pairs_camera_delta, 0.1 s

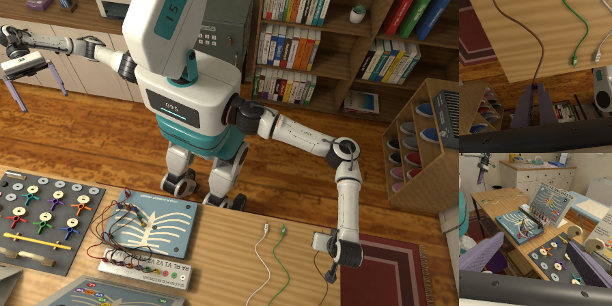R -647 -184 1038, 49 87 -2, -83 46 -31, 128. L 326 290 1021, 8 11 99, -97 -21 10, 11. Base. Camera 1145, 2 -53 -84

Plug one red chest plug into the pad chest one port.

R: position x=+0 y=+0 z=+0 | L: position x=-4 y=-11 z=-39 rotation rx=-7.2 ry=+0.4 rz=+4.3 grip=-11 | base forward=+0 left=+0 turn_left=+0.0
